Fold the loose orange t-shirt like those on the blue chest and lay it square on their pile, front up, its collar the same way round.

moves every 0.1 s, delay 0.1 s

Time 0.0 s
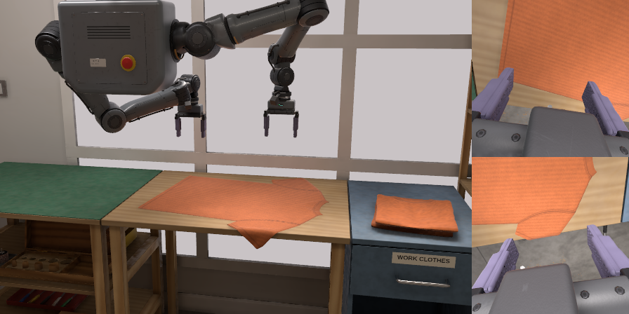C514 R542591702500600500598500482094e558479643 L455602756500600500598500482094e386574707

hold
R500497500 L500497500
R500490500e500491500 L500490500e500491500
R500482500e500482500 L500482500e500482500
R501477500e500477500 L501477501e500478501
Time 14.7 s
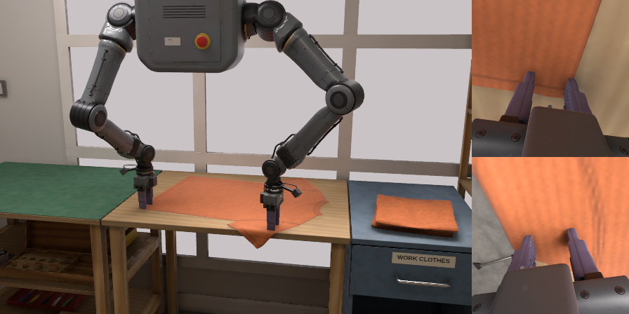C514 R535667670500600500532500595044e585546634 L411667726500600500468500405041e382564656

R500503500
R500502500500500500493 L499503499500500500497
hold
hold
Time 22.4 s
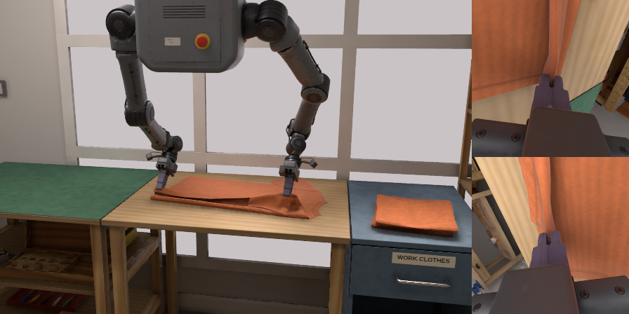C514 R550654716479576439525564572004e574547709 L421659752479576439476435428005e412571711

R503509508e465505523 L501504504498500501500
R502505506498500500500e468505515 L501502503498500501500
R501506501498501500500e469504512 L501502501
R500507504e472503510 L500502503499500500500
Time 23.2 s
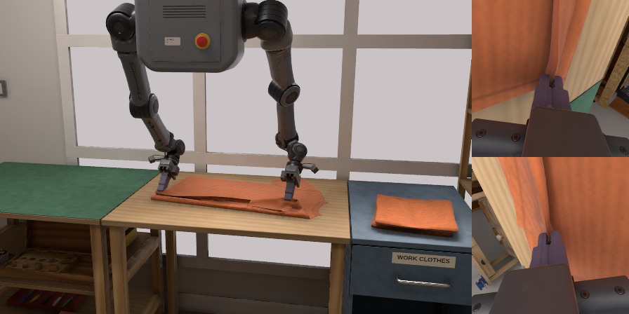C514 R552660722478573435524568569004e546551721 L422662755478572434477430432005e414566724

Re506495503 L501503504498500501500
L501503503
L500501501499500500500
hold
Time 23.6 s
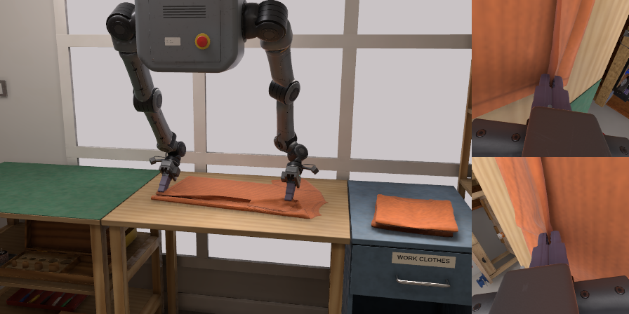C514 R553661723478572434523570568004e547550722 L422663756477570432478428434005e416561732

R500500499
hold
hold
hold
B507499500
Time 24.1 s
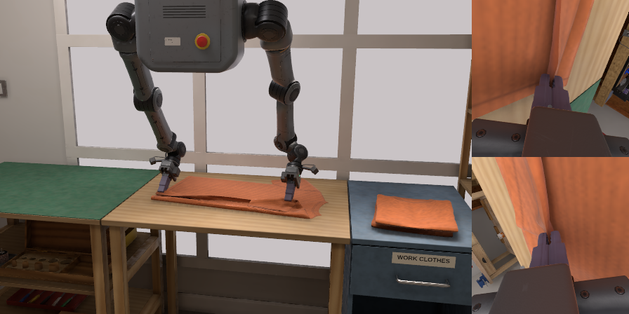C514 R553661722478572434523570568004e547550722 L422663756477569432477428434005e416560733

B517498500
B521497500
B513498500
hold
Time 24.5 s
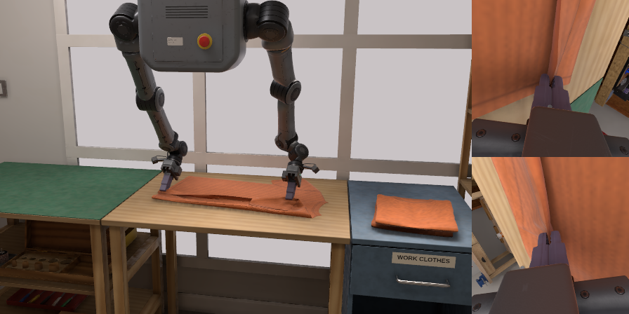C514 R555661728478572434523570568004e549550728 L424663762477570432477428434005e418560739

hold
hold
hold
L500500501
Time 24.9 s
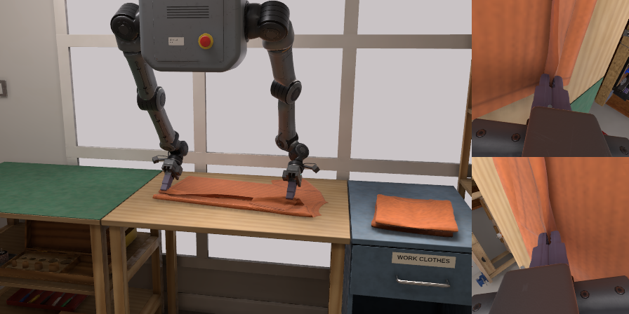C514 R555661729478572434523570568004e549550729 L424663762477569432478428434005e419560740

hold
hold
hold
hold
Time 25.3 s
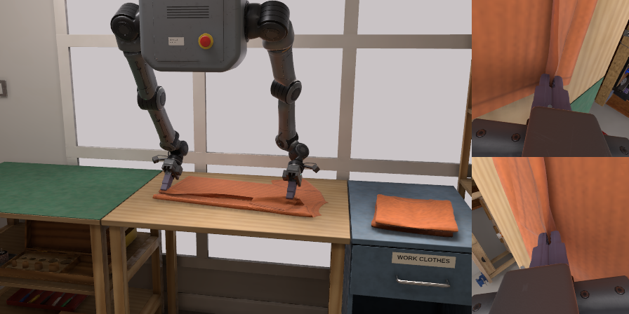C514 R555661729478572434523570568004e549550729 L424663763477569432478428434005e419560740

hold
hold
hold
R500500500500500500510 L500500500500500500509
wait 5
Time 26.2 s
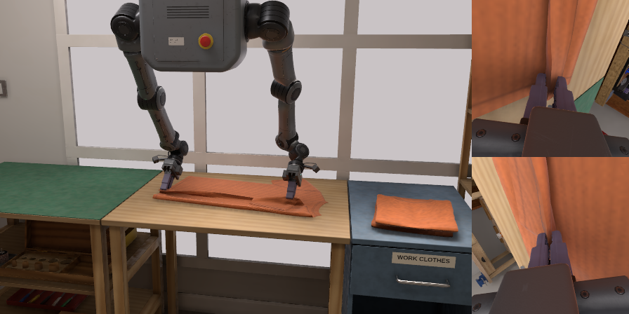C514 R555661729478572434523570568014e549550729 L424663763477569432478428434014e419560740

hold
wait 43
R500500500500500500510 L500500500500500500509
R500499499 L500499499
R499497497500500500520 L499497497500500500517
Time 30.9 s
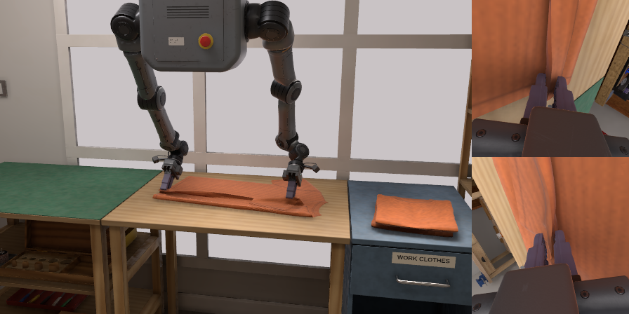C514 R555661729478572434523570568014e549550729 L424663763477569432477428434014e419560740

R498496496 L498497496
R499496496500500500524 L498497496500500500526
R499496496 L499496497
R499496496 L499496497
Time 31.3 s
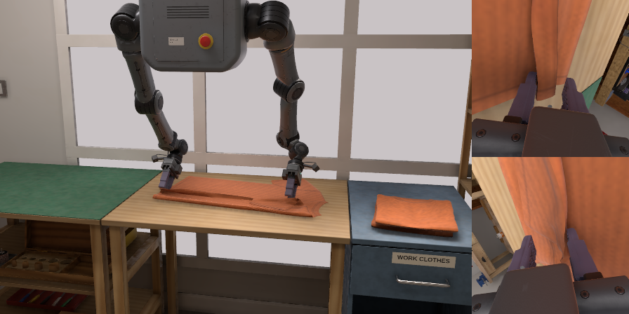C514 R554659727478572434523570568044e551548729 L423661761477570432477428434040e417563735

R499495496 L499497496
R499495497 L499497497
R499496498501500500500 L500496498501500500500
R500495499502500499500 L500494502502500499500
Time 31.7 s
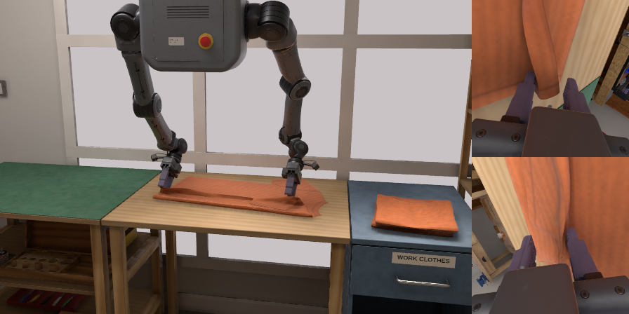C514 R554657725478572434523569568044e557546729 L423660760477570432478428434040e416566730

R502491502504500498500 L502491504505500498500
R502488505507500498500 L503486507508500497500
R502486506509500497500e544475488 L503484506509500497500
R502484506510500497500e540475487 L503483507510500497500
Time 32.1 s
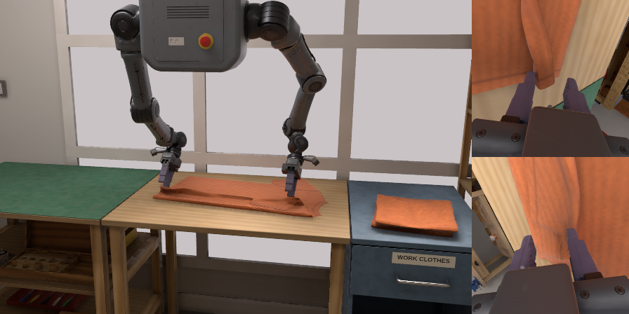C514 R554653727481578440525563574044e572539727 L424655762480577439475436427040e415569722

R501484506510500497500 L503483508510500497500
R501485505510501497500 L503484507510500497500
R501485505510500497500 L503485507510500496500
R502486504510500497500 L502485507510500496500
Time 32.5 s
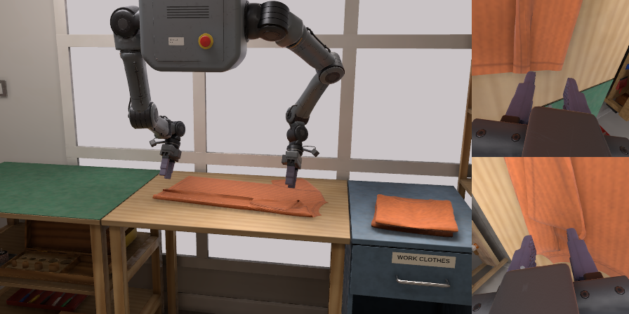C514 R555646729485587454528549583044e587530721 L425647765484586452473450418040e416572711

R501486505510500497500 L502484507510500497500
R501486505510500497500 L503485507510500497500
R502486505510500497500 L503485507510501496500
R502486504510500497497 L502485507510501496500
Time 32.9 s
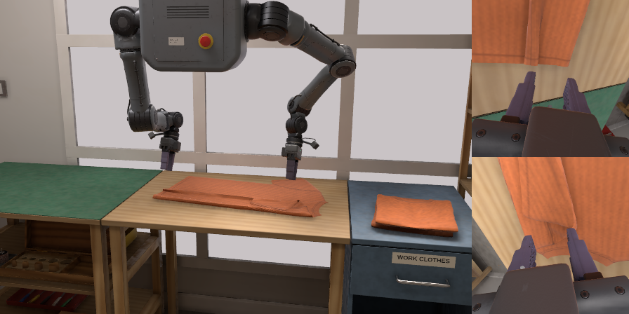C514 R556640732489594468530534589044e596523714 L426640769489594467470465411040e417574702

R501487505510500497500 L502486507510500496500
R501487505510500496500 L503487507511500496500
R502487505510500496500 L503487506511500497500
R502488504509500497500 L502487506510500497500
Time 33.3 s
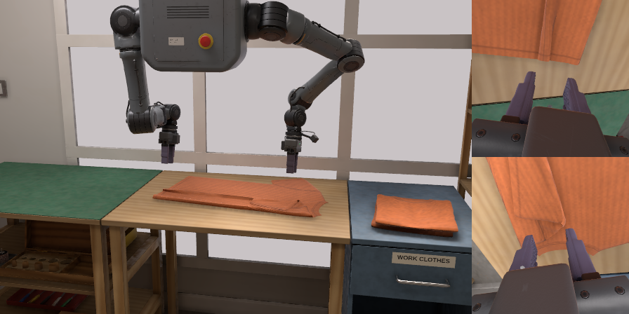C514 R556633734494598483532518593041e602519708 L427634772494598483468482407040e417574695

R502488504509500497500 L502487506509500496500
R501489504509500497500 L502489506509500496500
R501492502507500497500 L501492504507500497500
R500495501504500498500 L500495502505500499500
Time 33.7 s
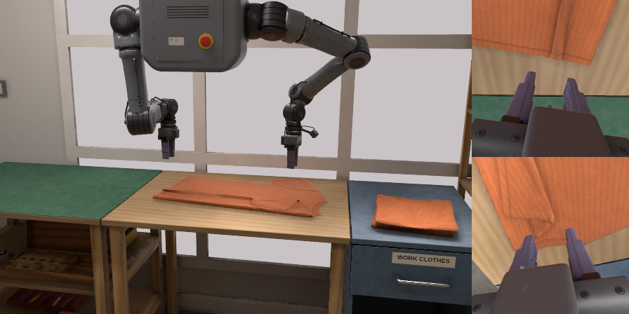C514 R557628736499600497532503595041e606515703 L428629774499600497467497406040e417574690

R500498501502500500500
R500500500501500500500
hold
R500500500
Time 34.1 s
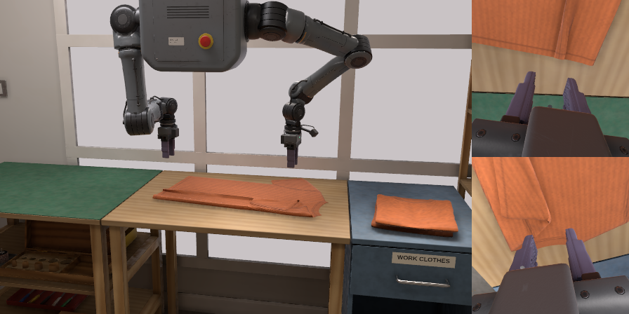C514 R557628736500600500532500595041e607514701 L428628775500600500467500405040e416574688

hold
R500500500
R499500498 B502500500
R498500497 B503499500
R498500496 L500499501 B505499500
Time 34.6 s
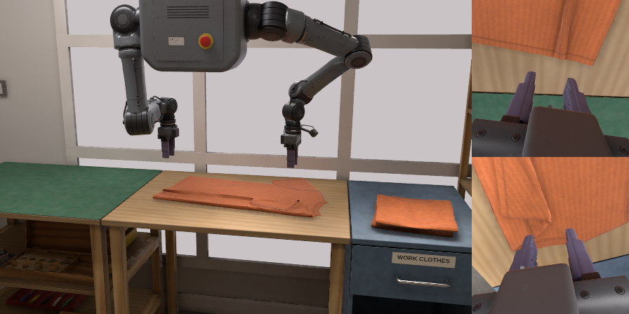C514 R557628736500600500532500595041e607515701 L428628775500600500467500405040e416574688

R497500494 B506498500
R496500494e501498500 B507498500
R497500492 B508498500
R496500491 B509498500
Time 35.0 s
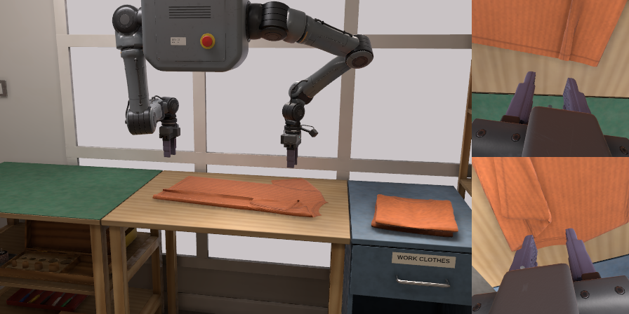C514 R557628736500600500532500595041e609514703 L429628778500600500467500405040e418574691

R495500489 B511497500
R495500489 B512497500
R495500489 B513497500
R494500487 L500500500 B513496500
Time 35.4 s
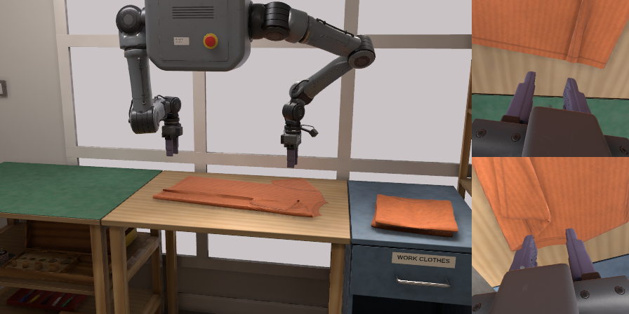C514 R557628736500600500532500595041e611515706 L432628782500600500467500405040e420574695

R494500487 B514496500
R494500486 B515496500
R492500486 B515496500
R493500485 B515496500
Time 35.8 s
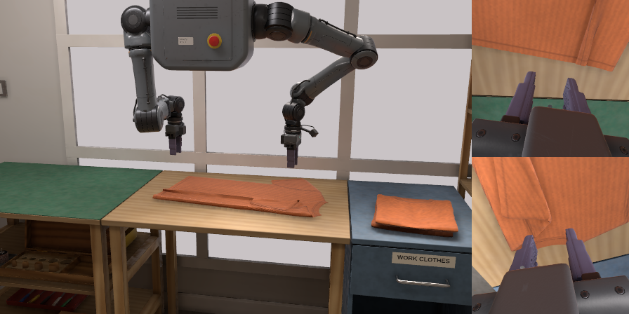C514 R557628736500600500532500595041e614516710 L434628788500600500467500405040e423574701

R493500485 B516496500
R493500486 B516496500
R493500485 B516496500
R493500484 B515496500
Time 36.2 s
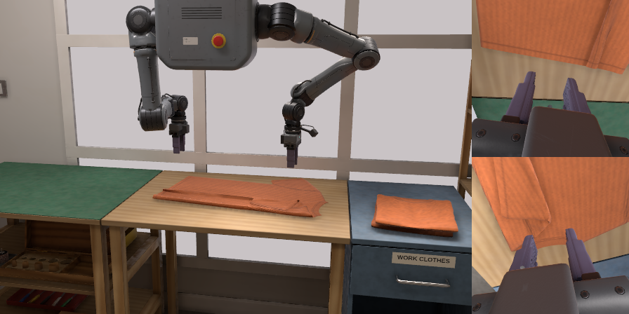C514 R557628736500600500532500595041e618517715 L438627795500600500467500405040e426574707

R493500486e500501499 B515496501
R494500486e500500500 B515496501
R494500487 B515496500
R494500487 B514497500
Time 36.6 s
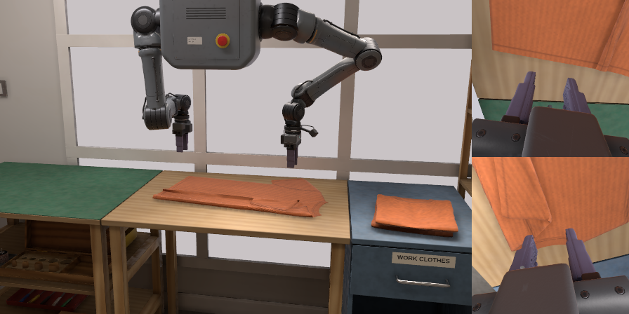C514 R557628736500600500532500595041e621517720 L440628801500600500468500405040e429574714

R494500487 B513497500
R493500488 B512497500
R495500489 B512497500
R496500490 B511497500
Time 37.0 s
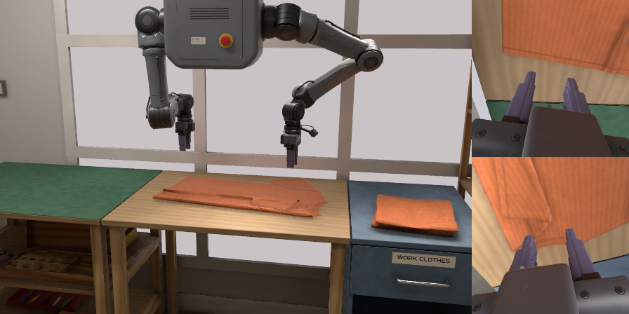C514 R557628735500600500532500595041e623519724 L443628807500600500468500405040e431574719

R496500492 B509497500
R496500492 B508498500
R496500493 B507498500
R498500495 B505499500
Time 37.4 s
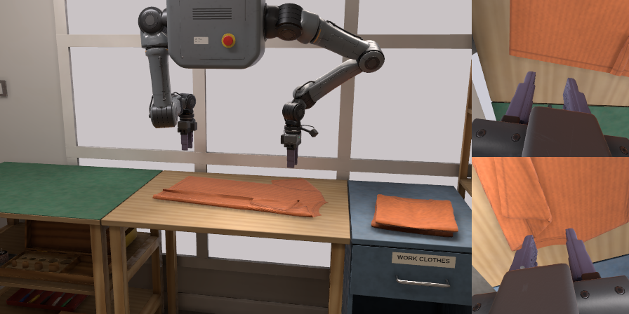C514 R557628735500600500532500595041e625520727 L445628810500600500468500405040e433574723

R499500496 B504499500
R498500497 B503499500
R499500499
hold
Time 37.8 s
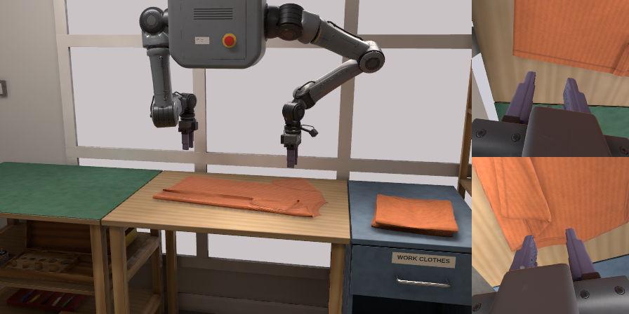C514 R557627736500600500532500595041e626520729 L445628812500600500468500405040e434574725

hold
hold
hold
R496506496500501500500
R491514492500503500500
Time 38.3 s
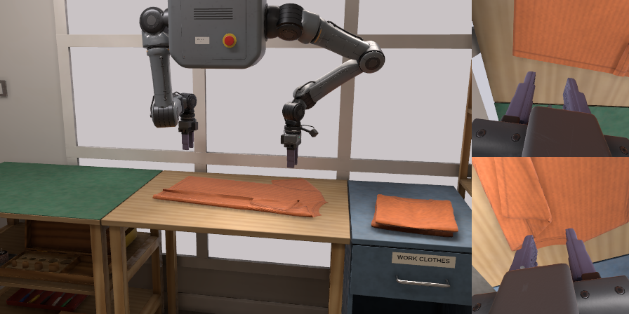C514 R557628735500600500532500595041e626520728 L445628812500600500468500405040e434574725

R486521489500504500500
R483524487500505500500
R482526485500506500500
R481526485500506500500
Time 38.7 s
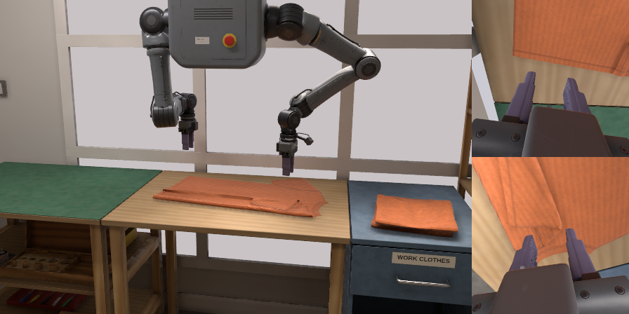C514 R552636731500600500538500593041e622528730 L445628812500600500468500405040e434574725

R482526486500505500500
R482527486500505500500e483523504
R482527485501506500500e481523504
R482525486501506500500
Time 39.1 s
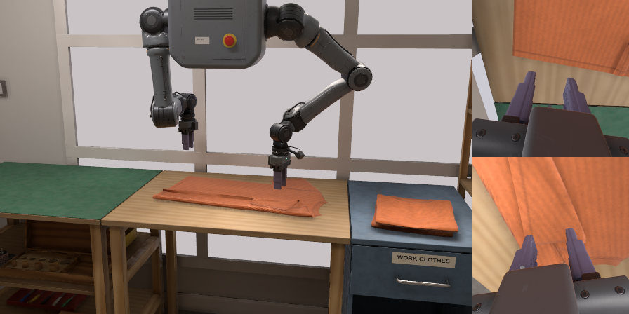C514 R544648724501600499545500589041e614539731 L445628812500600500468500405040e434574725

R485521488500504501500
R489515492500503501500
R495508495500502500500
hold
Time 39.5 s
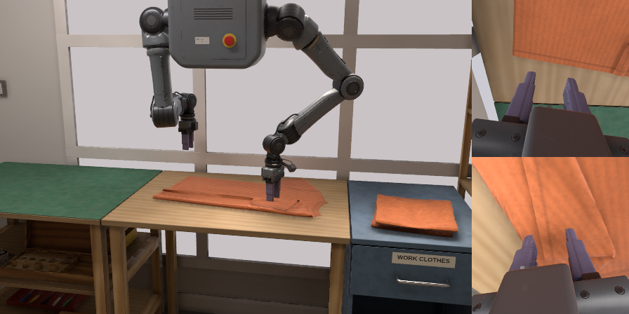C514 R537658719500600500552500586041e607547731 L445628812499600500468500405040e434574725

hold
hold
R500503500
R500506501
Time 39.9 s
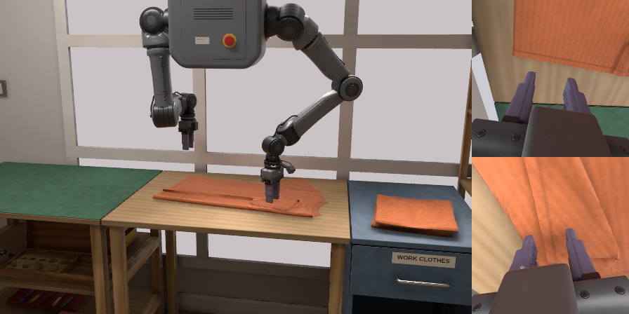C514 R537658718500600500552500585041e607548731 L445628812500600500468500405040e434574725

R500508500
R500509500
R500510500
R500510501
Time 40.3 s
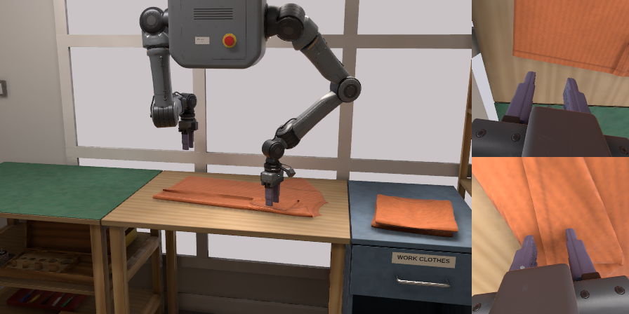C514 R537662718500600500552500585041e605549731 L445628812500600500468500405040e434574725

R500508501
R501507500
R500504500500500500497
R500501500
